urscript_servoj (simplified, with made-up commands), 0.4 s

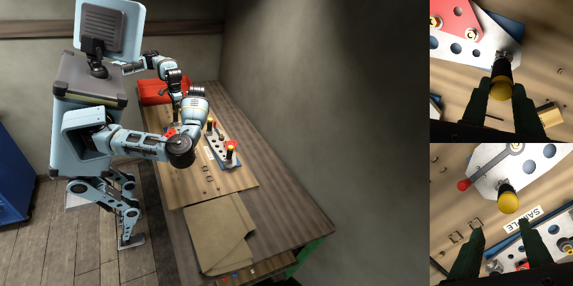R joints 115 40 -80 107 -84 101 -91, 462 -178 202, 0 0 -100, 36 93 0, 42. L joints 113 28 -84 111 -86 96 -89, 423 84 166, 1 0 -100, -13 99 0, 27. Torso joints 450. Base. Camera 187 -996 903, 32 67 -67, 93 -36 9
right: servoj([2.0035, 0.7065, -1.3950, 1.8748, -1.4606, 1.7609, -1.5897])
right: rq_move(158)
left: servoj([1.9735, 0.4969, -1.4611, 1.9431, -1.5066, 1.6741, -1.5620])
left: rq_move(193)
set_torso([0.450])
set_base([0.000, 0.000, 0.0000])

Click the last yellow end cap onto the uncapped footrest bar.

right: servoj([2.0031, 0.7071, -1.3952, 1.8761, -1.4607, 1.7605, -1.5891])
left: servoj([1.9772, 0.4961, -1.4563, 1.9399, -1.4980, 1.6806, -1.5633])
left: rq_move(255)
